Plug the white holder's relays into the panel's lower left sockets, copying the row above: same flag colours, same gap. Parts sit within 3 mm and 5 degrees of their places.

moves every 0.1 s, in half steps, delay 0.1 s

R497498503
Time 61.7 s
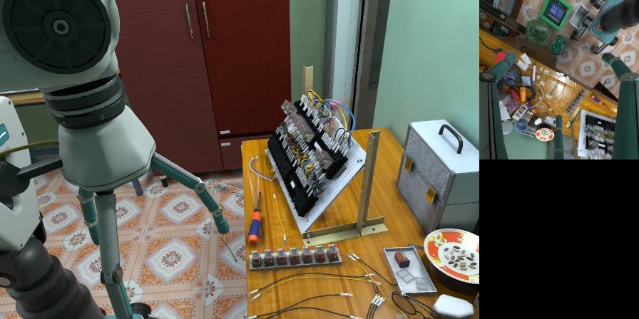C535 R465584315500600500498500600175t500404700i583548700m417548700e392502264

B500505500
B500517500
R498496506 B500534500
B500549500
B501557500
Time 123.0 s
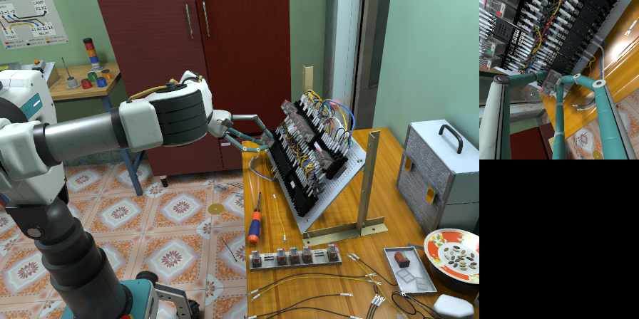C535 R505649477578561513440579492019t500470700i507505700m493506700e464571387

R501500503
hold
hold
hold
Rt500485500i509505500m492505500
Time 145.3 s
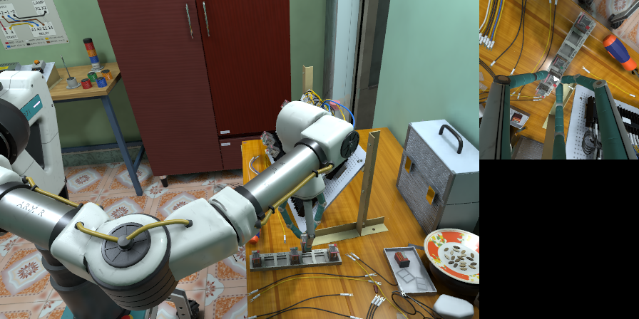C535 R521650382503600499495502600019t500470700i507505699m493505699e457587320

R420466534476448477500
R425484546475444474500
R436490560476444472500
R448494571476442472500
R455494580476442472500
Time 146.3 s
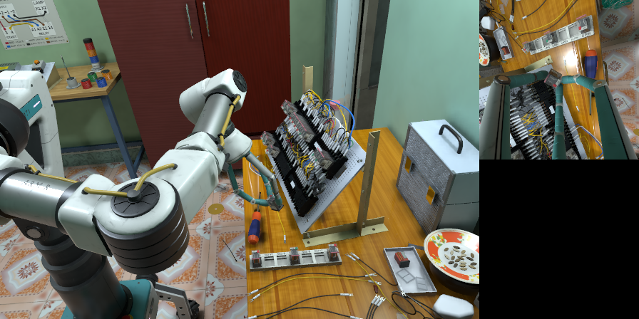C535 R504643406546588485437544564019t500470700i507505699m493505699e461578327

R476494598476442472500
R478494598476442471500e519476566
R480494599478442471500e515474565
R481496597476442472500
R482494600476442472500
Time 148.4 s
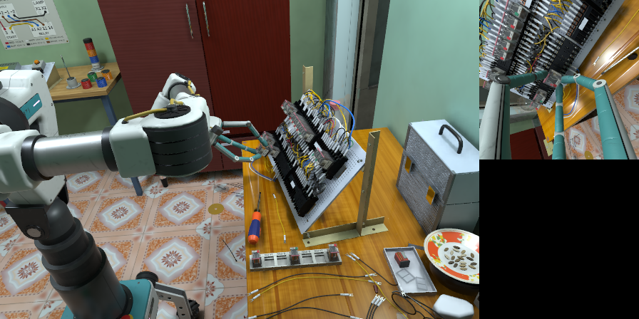C535 R500642456579561512440579490019t500470700i507505699m493505699e467571365

R532528507
R537530509
R537528509
R528522506
R520514505
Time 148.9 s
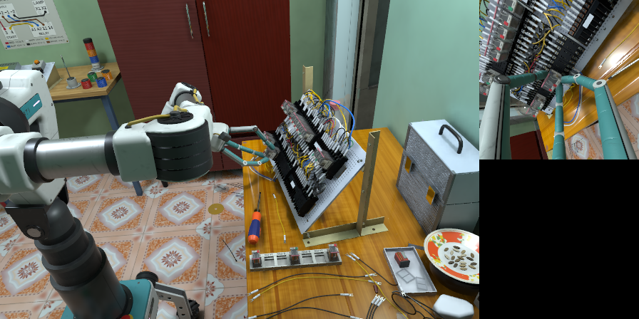C535 R506647457581557513444582490019t500470700i507505699m493505699e467575366

R511508504
hold
R501500503
hold
hold
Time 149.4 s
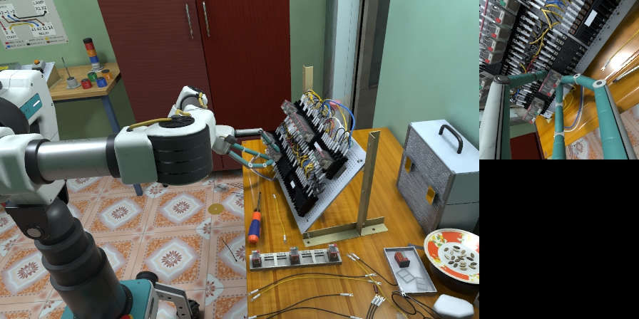C535 R509649458581557513444582490019t500470700i507505699m493505699e467576366

hold
Rt500485500i511506500m489506500
Rt500481500i511506499m489506499
Rt500480500i510506498m490506498
Rt500491499i507505500m493505500
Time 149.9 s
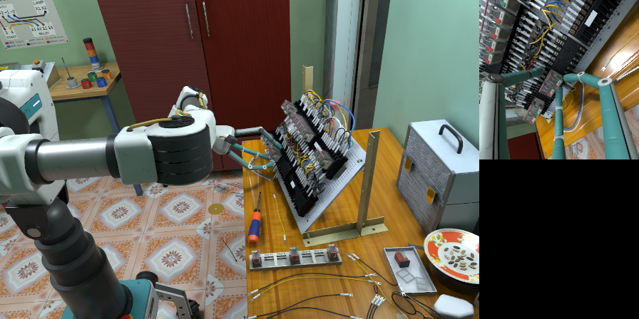C535 R509649457581557513444582490042t500454700i516510698m484509698e467576366

Rt500503499i502501501m498501501
Rt500507500i500499502m501499502
Rt500507500i498498501
hold
hold
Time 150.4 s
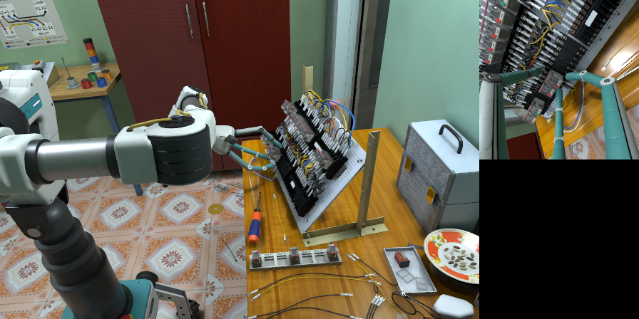C535 R509649457581557513444582490043t500457699i518511699m483510699e467576366

hold
R485488501499500502500
R471478498500500506500
R455482497e501486498
R447498494498500506500
R459518496499500504500
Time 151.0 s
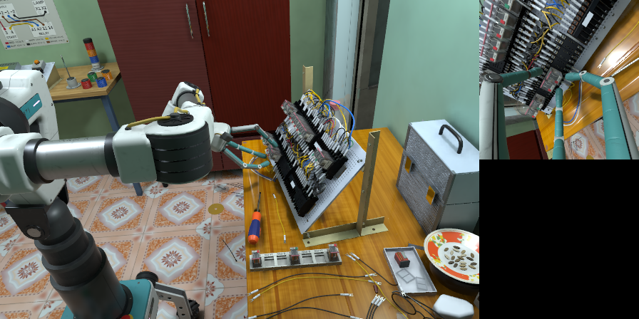C535 R504647457579559514442581490043t500457699i518510699m483510699e467575365

R477532500
R497532501
R511526504
R518518504
R522520504t500502501
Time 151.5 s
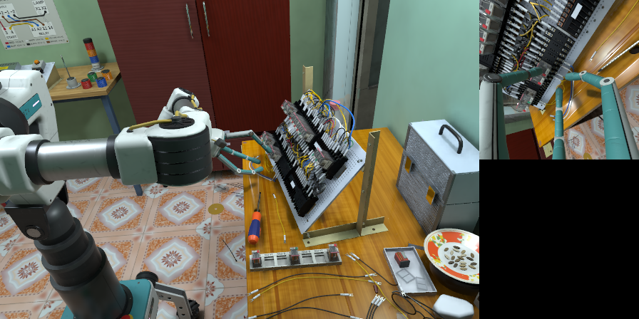C535 R501652457579560514441580490043t500457699i518510699m483510699e467577366

R522520504t500503502
Rt500505503
Rt500505504
Rt500505504
hold
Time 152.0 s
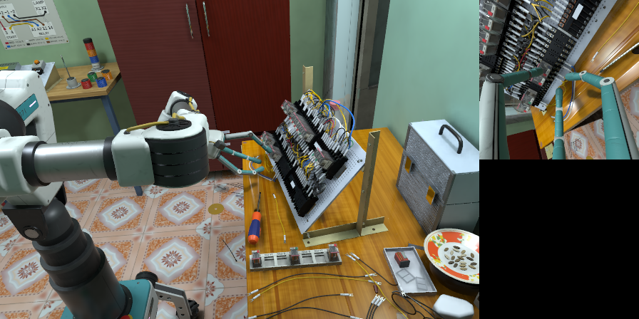C535 R501652457581557514444582491042t500458700i518510699m483510699e466578367

hold
R504508501496500511500t500504500
R486492497t500503498
R455468489498504512500t500503496e504470489
R426444474502508513500t500501495e502466488
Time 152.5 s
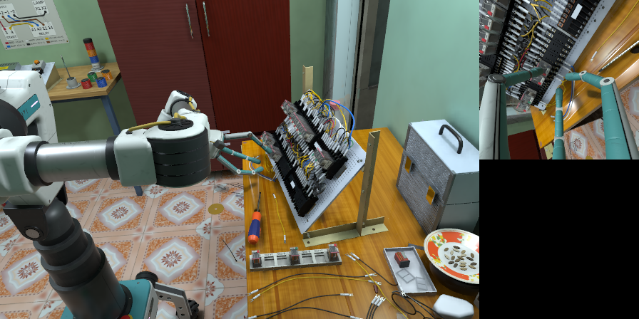C535 R500652456580559513442581491041t500460700i518510699m483510699e467578367

R419432453509524516500t500498499e503462480
R438444429515538522500t500497501e501462468
R470466417520552526500t500498502e501478454
R490482414522556529500e500496441
R503492414524558529500t500500501
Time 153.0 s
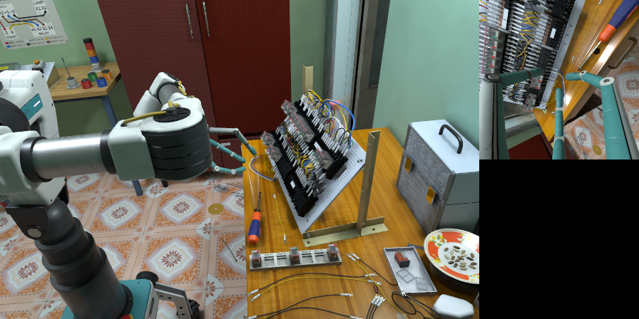C535 R489642444573568503432573511042t500458699i518510699m483510699e467571363

R509496414524558529500
R512496413524558529500
R512498413522558529500e489524418
R512498413522558527500e487502417
R512498413522558527500e483492416
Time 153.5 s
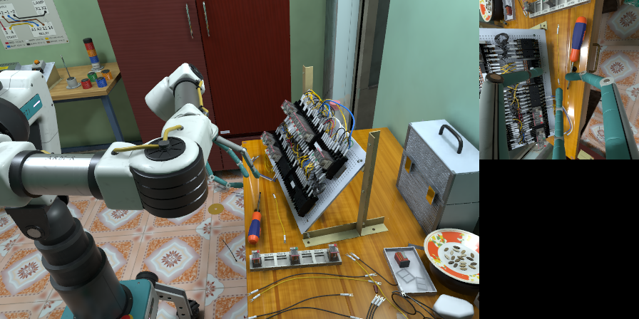C535 R490643425555583489431553550042t500458700i518510699m483510699e466575348

R512498411524558528500e478498412
R512498411524558528500
R513498409524556529500
R513500409524556529500
R513498409524556529500
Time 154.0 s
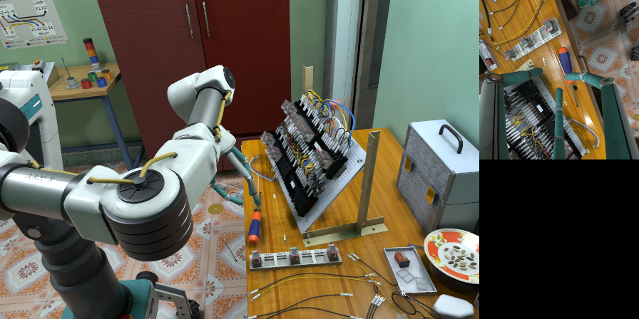C535 R491644407532594486450530581042t500458700i518510699m483510699e462576330

R513500409524558528500
R513504409524556528500
R513512409522556527500
R510530417521550524500
R509548431516542520500
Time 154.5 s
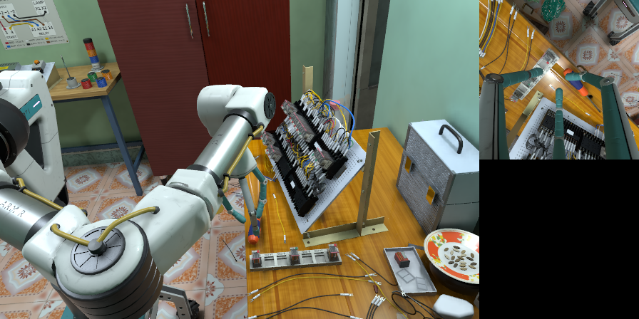C535 R492645388509599494482507598042t500458700i518510699m483510699e453581312

R506558453512528515500
R502554475506516508500
R499538491
hold
hold
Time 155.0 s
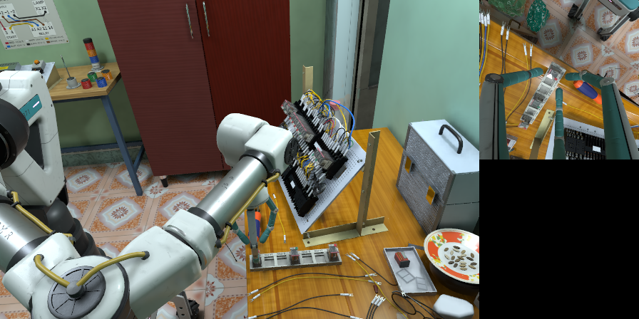C535 R493655381500600500498500600042t500458700i518510699m483510699e447588305

hold
hold
R499512504
R501528504
R501538504
R499536502
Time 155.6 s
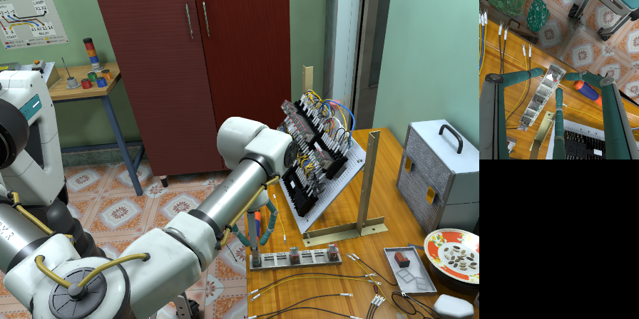C535 R493658381500600500498500600042t500458700i518510699m483510699e447589305

R497524501
hold
hold
R499500502
hold
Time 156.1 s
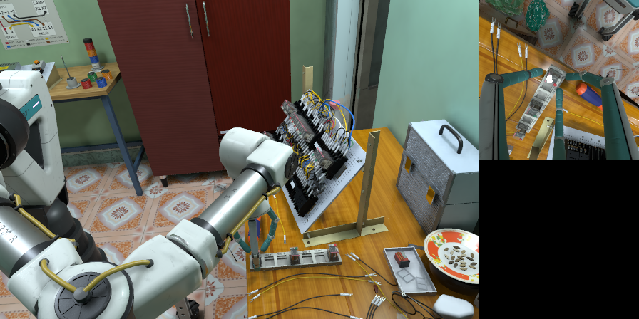C535 R493663381500600500498500600042t500458700i518510699m483510699e447591305

hold
hold
Rt500513500i490494500m510494500
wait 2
Rt500504500
Rt500506499i496497499m504496499
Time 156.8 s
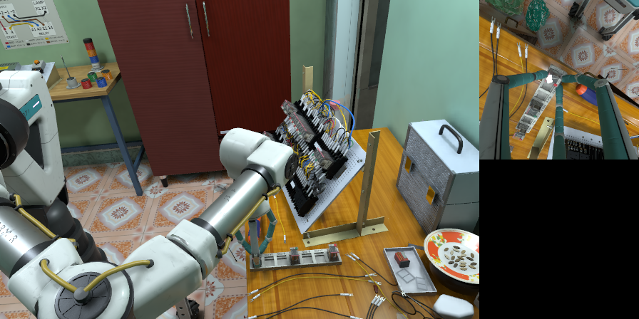C535 R493663381500600500498500600023t500468700i509506700m491506700e447591305

Rt500509499i494495499m506495499
Rt500510498i493494499m507493498
Rt500512498i492492499m508492498
Rt500513497i492491497m508491496
Rt500514497i493491496m508490496
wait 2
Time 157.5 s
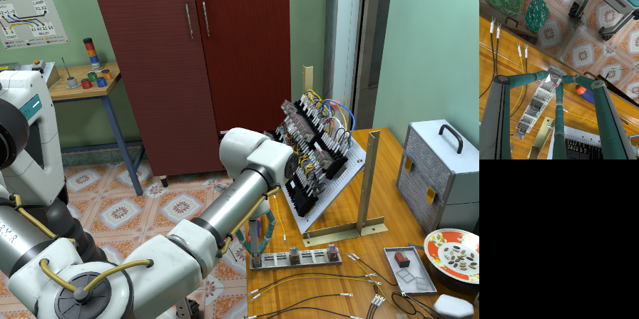C535 R493663381500600500498500600019t500470700i507505701m493505701e447591305

R497476501e501484496
R497452503499500497500
R499416510498496495500
R497398520494488494500
R499406540488472487500
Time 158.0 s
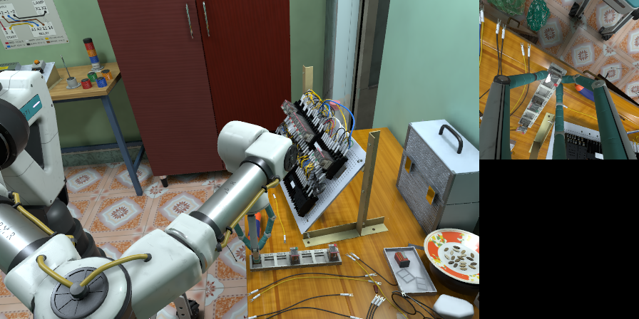C535 R493657381501600500498500600019t500470700i507505701m493505701e447588305

R498432559481458481500
R498460571477448475500
R496478577476446472500
R496488577476444472500
R497492575476444472500
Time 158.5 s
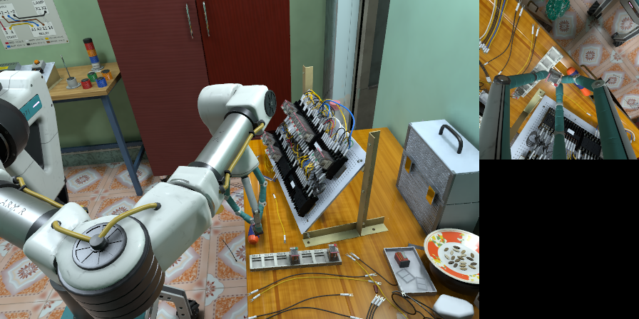C535 R494644391515598491472513595019t500470700i507505701m493505701e455580315

R499494574476444472500
R499494574476444471500
R498494573476444471500
R498494573476442471500e522472559
R498494573476442472500
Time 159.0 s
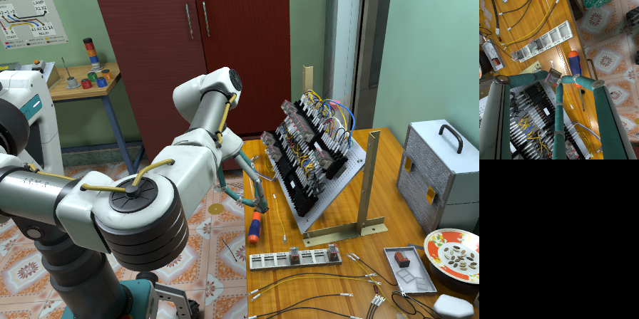C535 R496643406539591485443537574019t500470700i507505701m493505701e461576328

R498496571476444472500
R498496571476444472500
R498496571476444472500
R501496570476444472500
R501496570476444472500
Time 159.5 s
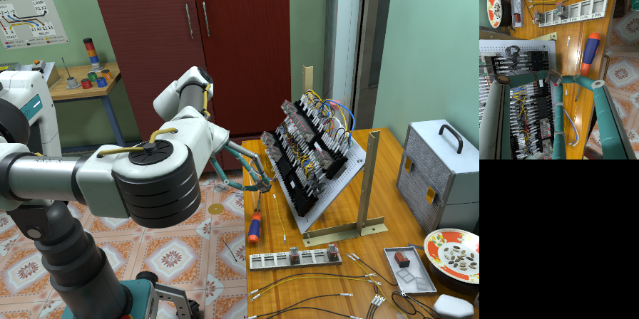C535 R497641420561579491430559540019t500470700i507505701m493505701e465570340

R501498575476444471500e507474547
R502498579478444473500
R505502589479450476500
R507506596484458480500
R506510587488472485500
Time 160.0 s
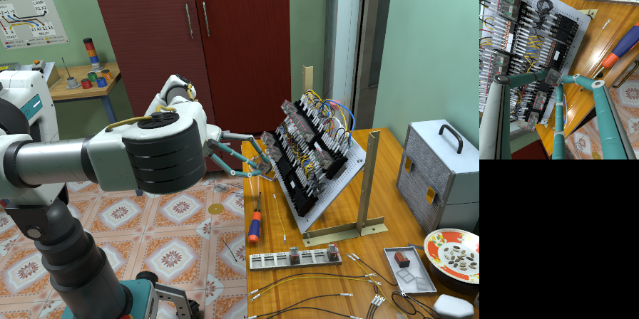C535 R499640436576565506435576502019t500470700i507505701m493505701e466566351

R505508572
R501504545
hold
R499498508500498500500
R499498502
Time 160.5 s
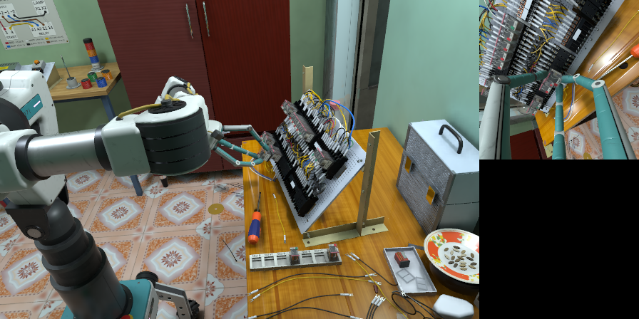C535 R500642450579561512440580490019t500470700i507505701m493505701e467567361

hold
hold
R509508505502500501500e499502502
R520516509504502501500
R532526511
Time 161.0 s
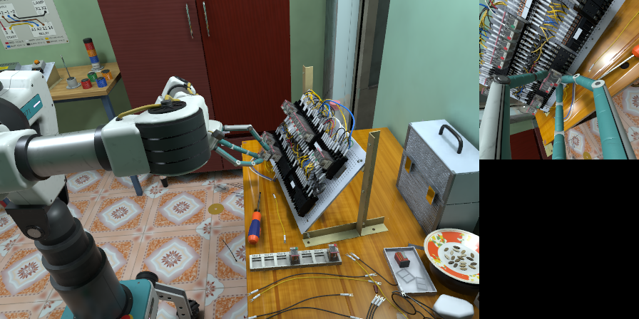C535 R501642450578561513440579490019t500470700i507505701m493505701e467567361

R537530511501500503500
R535526508
R528522506
R520514505
R513510505
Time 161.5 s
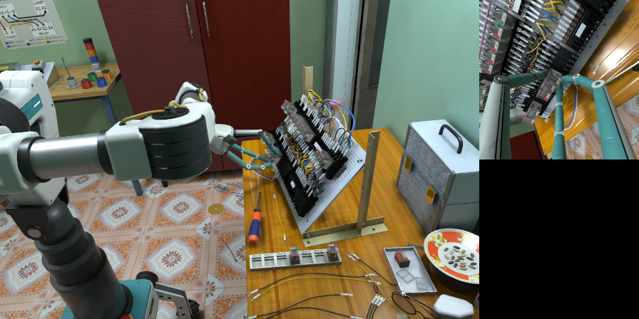C535 R508648452578562513439579491019t500470700i507505701m493505701e467570361

hold
hold
hold
Rt500485500i509505500m491505500
Rt500481500i512507500m488507500
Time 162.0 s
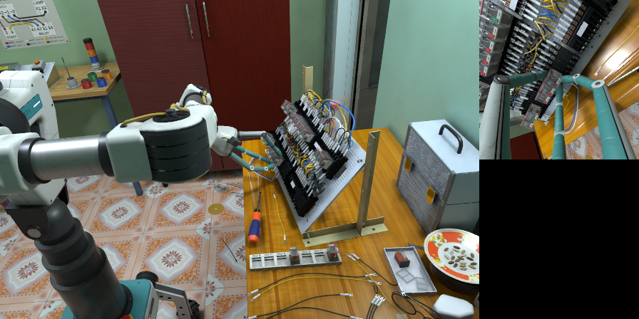C535 R509649452578562513439579491019t500470700i507505701m493505701e467571361

Rt500480500i512507499m488507499
Rt500491500i508505500m491505500
Rt500503500i501500500m499500500
Rt500507500i498498500m502498500
Rt500507500
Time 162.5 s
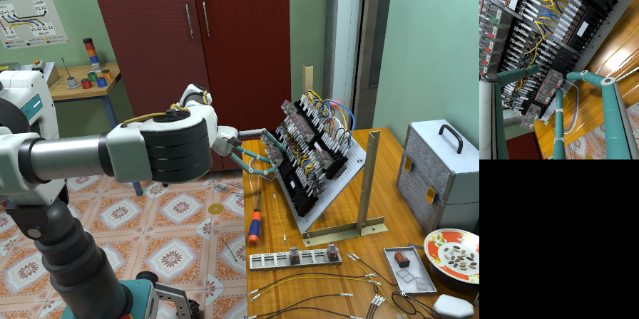C535 R510649452578562513439579491052t500450700i520512700m479513700e467571361

hold
hold
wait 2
R485488499499500497500
R470480496
R453486494
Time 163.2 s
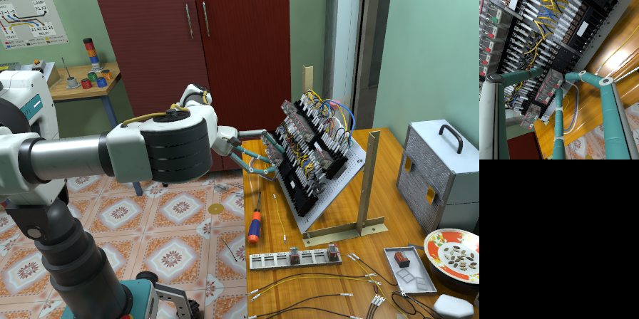C535 R509649452578562513439579491043t500457700i518510700m482510700e467571361

R448502492497498497500
R461522495e499510508
R480534497498500499500e499516508
R499532502
R509526503
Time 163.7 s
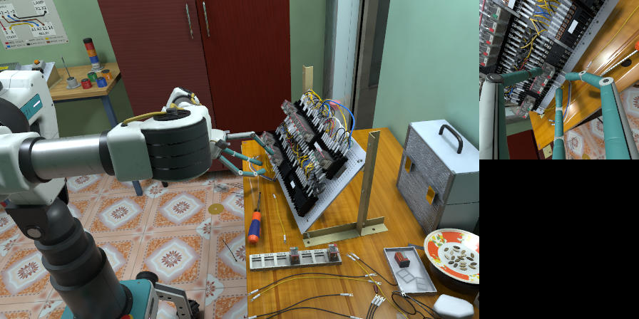C535 R502650451579560513441580489043t500457700i518510700m482510700e467571362

R518522504t500501500
R524522504t500504500
R524522504t500507500
Rt500511501
Rt500512502
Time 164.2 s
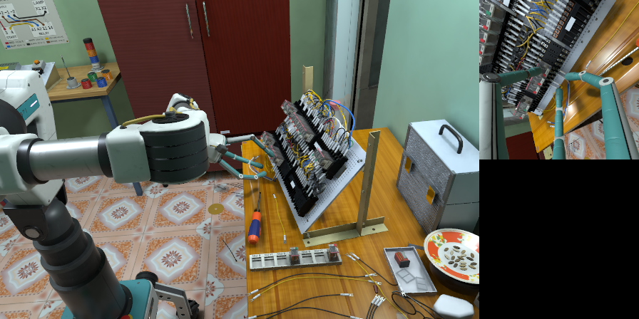C535 R502652451581558513443582491044t500456698i518510700m482510700e467574363

Rt500511503
Rt500510504
hold
R510516501t500510502
R496504499t500509500
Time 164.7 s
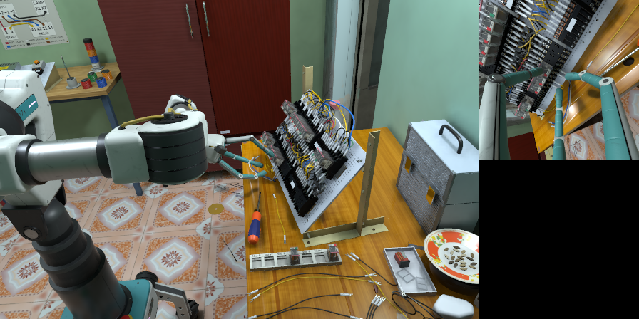C535 R502651451582556513445583491042t500458701i518510700m482510700e467574364

R472484494t500509497
R441460486497502514500t500506496
R428436468505514515500t500499496e499464478
R432430446512530519500t500493500
R461446431519544524500t500494501
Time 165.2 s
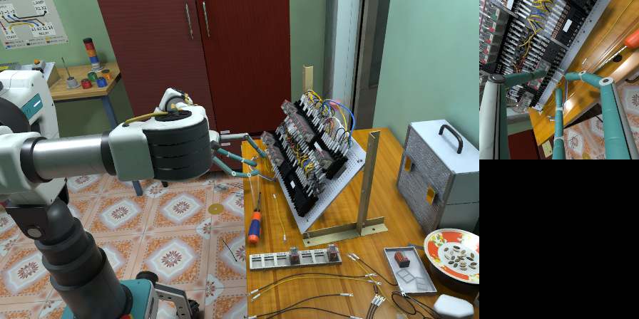C535 R496647449579561512440579492038t500464698i518510700m482510700e467571362

R489462424522552527500
R508476422522556529500t500498501
R516482423522556529500
R520486424522556529500
R523486423522556527500
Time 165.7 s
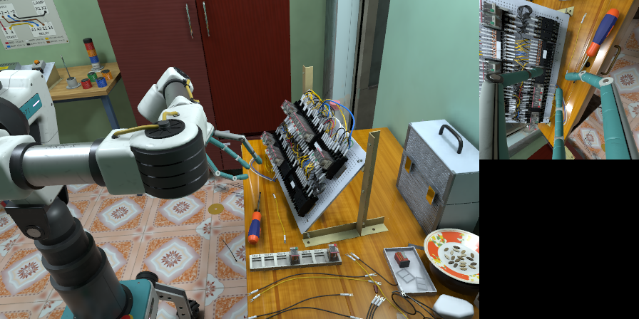C535 R492640433568574497429566525043t500458700i518510700m482510700e467571351

R525486424522556527500
R525488424522556527500
R525488424524556528500e482514430
R525488422524556528500
R528488421524556528500
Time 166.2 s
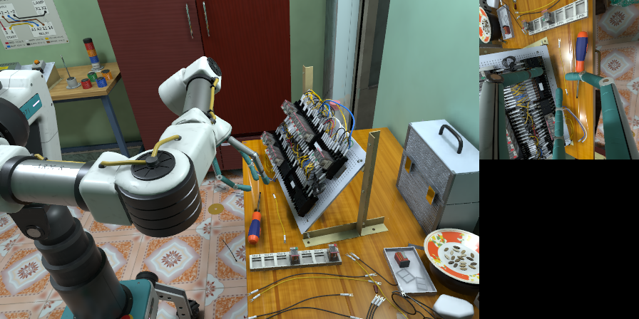C535 R496639416548587487435545561043t500457700i518510700m482510700e464575337

R530488420522556527500
R534490421522556527500
R539492420522556527500
R547494419522556527500
R557496416524556528500
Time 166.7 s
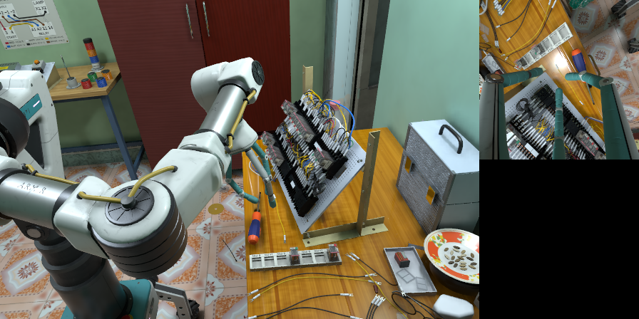C535 R501638400525596488459522588043t500457700i518510700m482510700e459578324

R575502418522554527500
R597510422521550524500
R624522437517540519500
R642534459511528512500
R637550478
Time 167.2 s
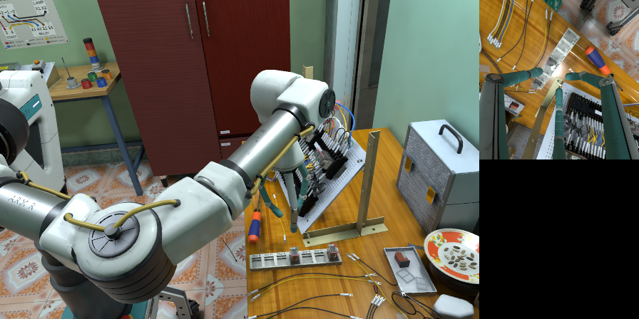C535 R516639385503600498491502600043t500457700i518510700m482510700e457581319

R611568492502506501500
R575576499
R540572499
R519552500
R506528502499500497500
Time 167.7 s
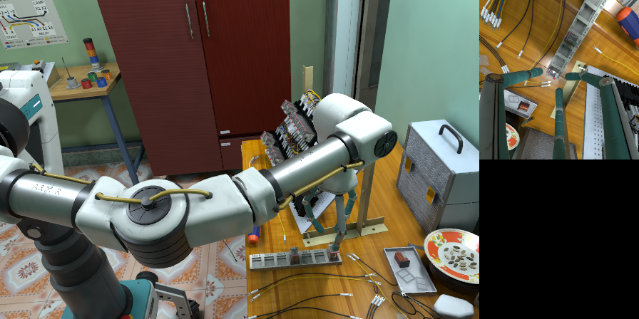C535 R537652382499600501498499600043t500457700i518510700m482510700e462584333

R499510502
hold
hold
hold
R497512501
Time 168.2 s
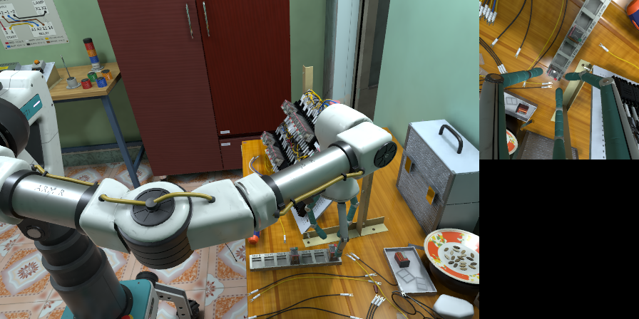C535 R538656382500600501498499600043t500457700i518510700m482510700e462585334

R496526501498502499500
R496538501
R497536501
R497524501
hold
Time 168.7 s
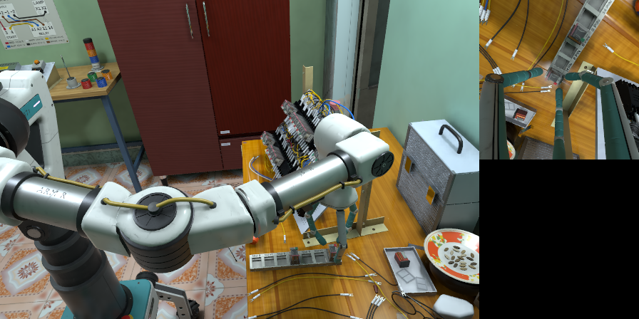C535 R538662381500600500499500600043t500457700i518510700m482510700e462588334

hold
hold
hold
Rt500514500i490494500m510494500
hold
hold
